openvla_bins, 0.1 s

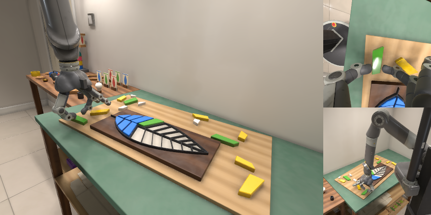R -314 30 643, -4 90 43, 46 -36 81, 24, tips 0 -25 158, 30 123 158, 0 23 160, -30 125 157. Base. Camera 339, 6 -92 -39

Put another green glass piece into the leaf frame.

127 130 129 128 128 128 41 128 128 128 128 128 128 128 128 128 128 128 128 128 128 128
